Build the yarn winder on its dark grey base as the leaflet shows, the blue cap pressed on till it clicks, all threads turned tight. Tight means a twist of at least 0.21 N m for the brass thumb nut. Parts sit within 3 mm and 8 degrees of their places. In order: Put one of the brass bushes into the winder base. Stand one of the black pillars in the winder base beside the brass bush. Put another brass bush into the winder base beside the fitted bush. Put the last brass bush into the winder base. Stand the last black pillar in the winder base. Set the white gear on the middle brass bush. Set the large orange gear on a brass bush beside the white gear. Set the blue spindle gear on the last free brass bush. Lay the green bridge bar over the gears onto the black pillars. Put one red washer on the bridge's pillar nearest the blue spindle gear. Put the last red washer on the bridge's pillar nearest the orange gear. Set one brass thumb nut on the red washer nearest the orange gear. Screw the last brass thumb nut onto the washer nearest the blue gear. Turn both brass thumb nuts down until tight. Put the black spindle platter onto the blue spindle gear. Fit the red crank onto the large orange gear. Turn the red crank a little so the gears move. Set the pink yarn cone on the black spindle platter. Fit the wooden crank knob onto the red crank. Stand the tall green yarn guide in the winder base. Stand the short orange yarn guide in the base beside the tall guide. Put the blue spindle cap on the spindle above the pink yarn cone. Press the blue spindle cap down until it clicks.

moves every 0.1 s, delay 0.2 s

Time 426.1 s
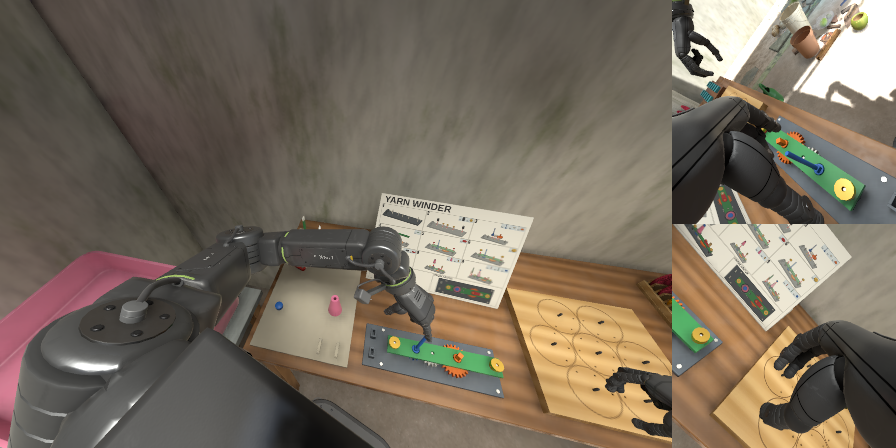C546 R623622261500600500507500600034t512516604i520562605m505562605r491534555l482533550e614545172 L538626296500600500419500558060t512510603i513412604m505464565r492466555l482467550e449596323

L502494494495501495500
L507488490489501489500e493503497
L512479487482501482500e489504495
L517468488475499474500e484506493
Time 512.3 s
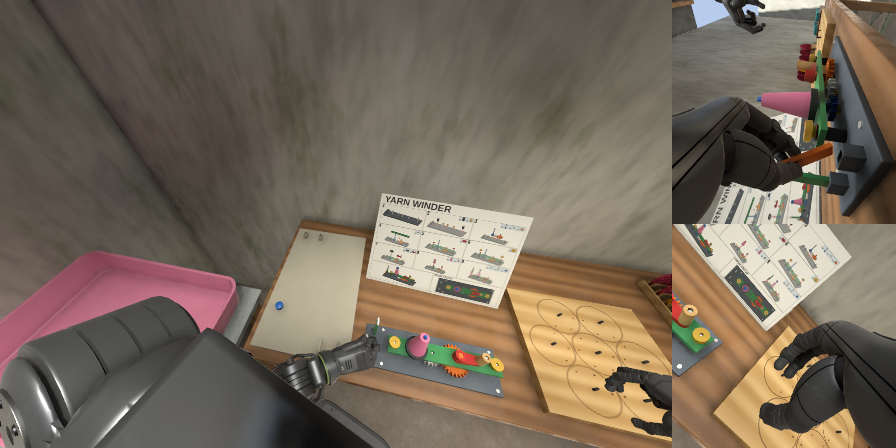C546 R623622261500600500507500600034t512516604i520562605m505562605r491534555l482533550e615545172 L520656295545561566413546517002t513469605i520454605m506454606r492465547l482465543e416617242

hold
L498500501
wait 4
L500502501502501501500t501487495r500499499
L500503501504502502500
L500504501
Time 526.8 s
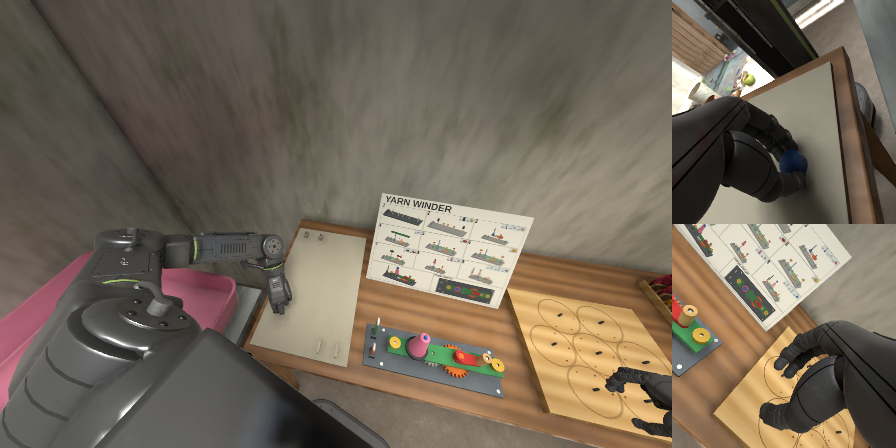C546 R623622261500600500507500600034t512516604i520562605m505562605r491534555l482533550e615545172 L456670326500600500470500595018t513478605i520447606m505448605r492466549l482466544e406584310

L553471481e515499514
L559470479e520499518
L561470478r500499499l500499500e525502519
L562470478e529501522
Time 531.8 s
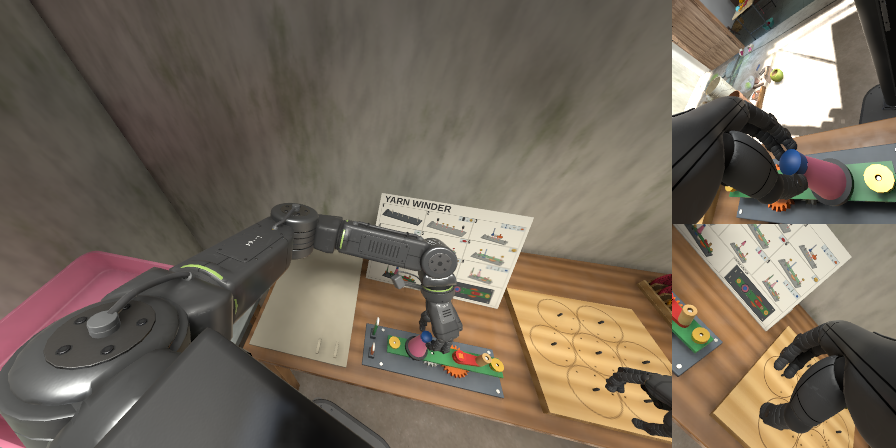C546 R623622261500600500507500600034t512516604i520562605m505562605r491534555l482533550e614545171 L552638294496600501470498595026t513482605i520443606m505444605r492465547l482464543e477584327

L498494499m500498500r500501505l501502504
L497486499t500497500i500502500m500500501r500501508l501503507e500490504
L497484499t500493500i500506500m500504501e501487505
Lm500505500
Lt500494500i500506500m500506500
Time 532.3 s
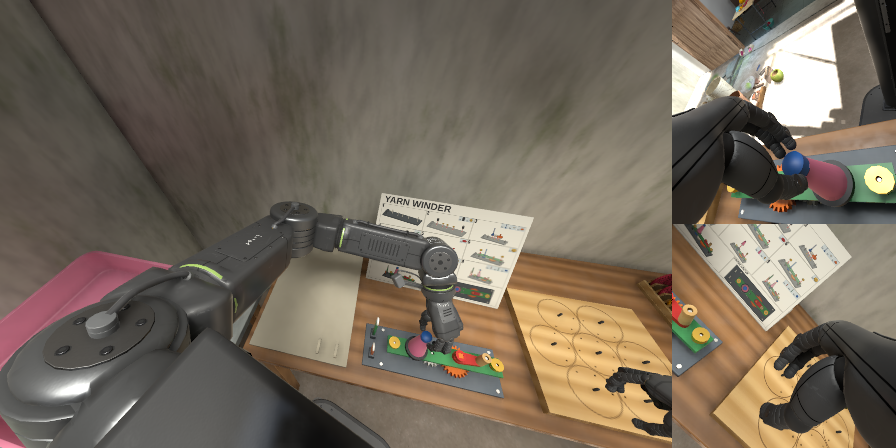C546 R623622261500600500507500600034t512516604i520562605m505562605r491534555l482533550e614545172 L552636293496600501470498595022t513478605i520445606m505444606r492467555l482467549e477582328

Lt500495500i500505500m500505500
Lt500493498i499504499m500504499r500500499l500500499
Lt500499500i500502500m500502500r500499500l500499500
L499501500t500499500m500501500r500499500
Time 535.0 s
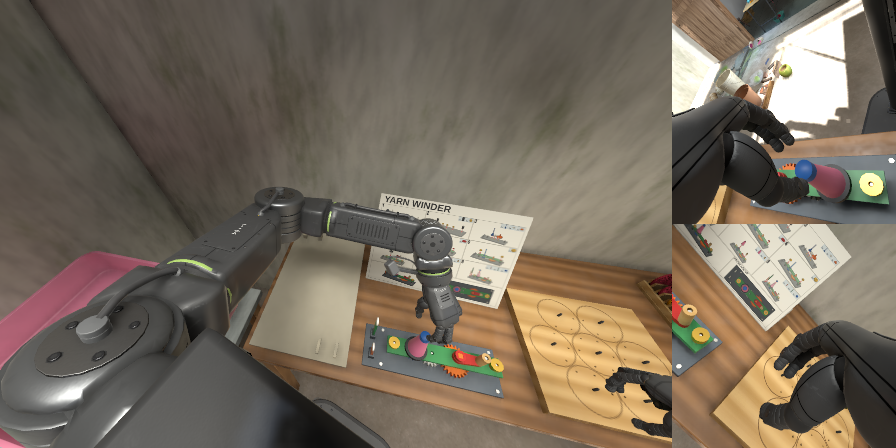C546 R623622261500600500507500600034t512516604i520562605m505562605r491534555l482533550e614545172 L546624297497600501457498590046t512489605i520431605m506430606r492466555l482468550e465575333

L463492521499473499500t500502500e443490502
L462492521500473499500e445491498
L463492521500473500500e445491495
L463492521500474500500e447490492
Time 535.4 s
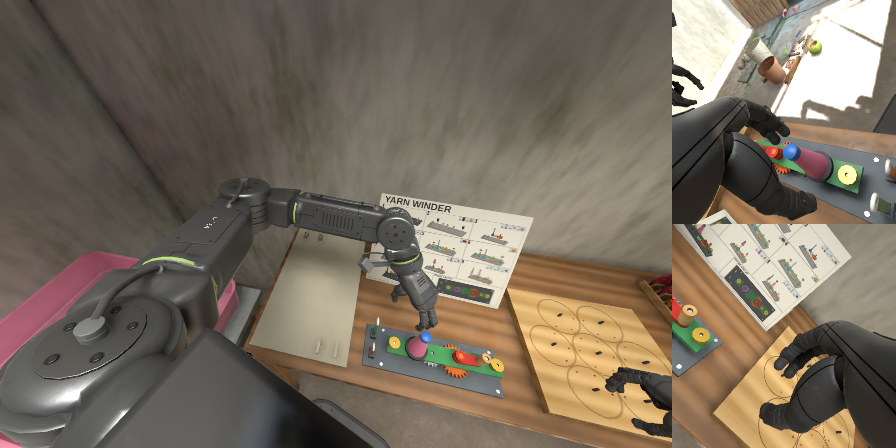C546 R623622261500600500507500600034t512516604i520562605m505562605r491534555l482533550e614545171 L536621303498600500433499575060t513497604i520425605m506424605r492466555l482468550e448572334

L463492521500474500500
L463492521500474499500
L463492521501473499500
L463492521501473499500
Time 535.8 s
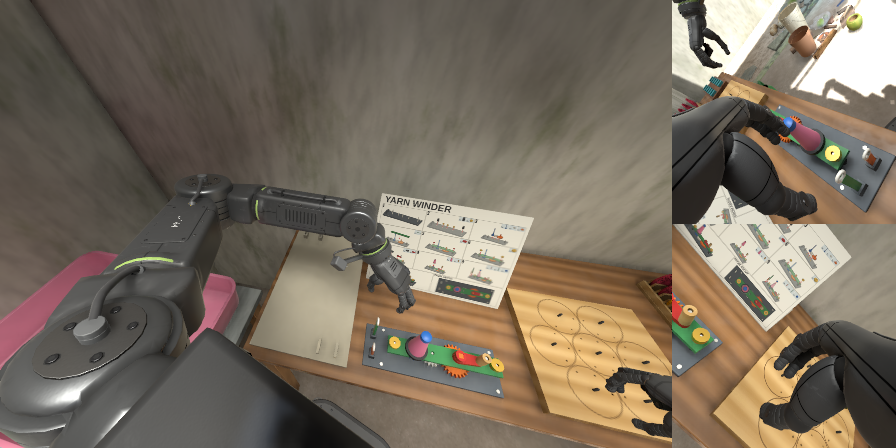C546 R623622261500600500507500600034t512516604i520562605m505562605r491534555l482533550e615545171 L525619310498600499415499553060t513497604i520425605m506424605r492466555l482468550e431569331

L463492521501474500500
L467493519500476500500
L472494516500480500500
L480496511500486500500
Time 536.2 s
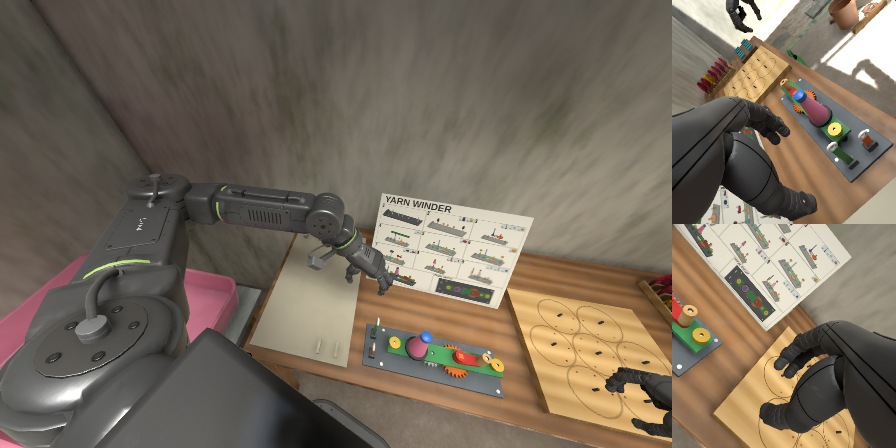C546 R623622261500600500507500600034t512516604i520562605m505562605r491534555l482533550e615545172 L514616317499600500404500526060t513497604i520425605m506424605r492466555l482468550e417566325

hold
hold
L498499500
hold
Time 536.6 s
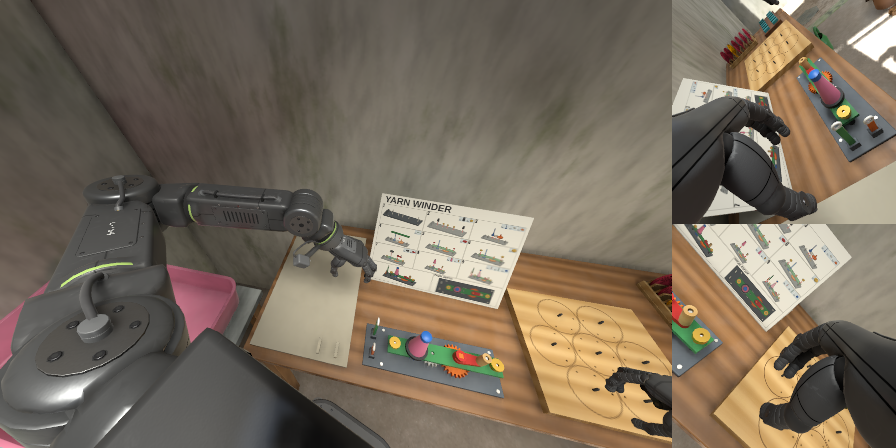C546 R623622261500600500507500600034t512516604i520562605m505562605r491534555l482533550e615545172 L508615320500600500401500511060t513497604i520425605m506424605r492466555l482468550e411564322

hold
hold
hold
hold
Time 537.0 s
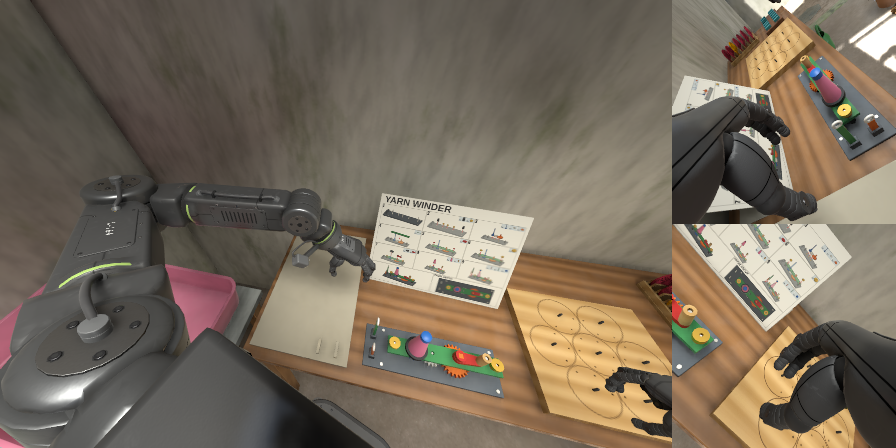C546 R623622261500600500507500600034t512516604i520562605m505562605r491534555l482533550e615545172 L508615320499600500401500511060t513497604i520425605m506424605r492466555l482468550e411564321

hold
hold
hold
hold
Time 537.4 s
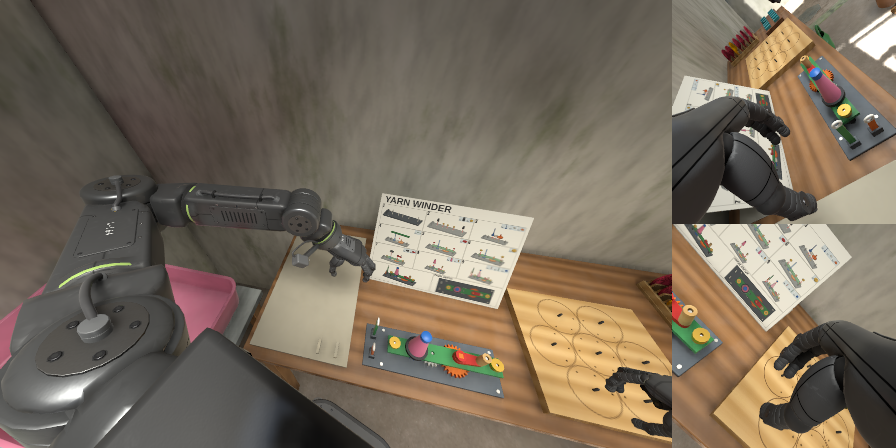C546 R623622261500600500507500600034t512516604i520562605m505562605r491534555l482533550e615545172 L508615320499600500401499511060t513497604i520425605m506424605r492466555l482468550e411564321

done
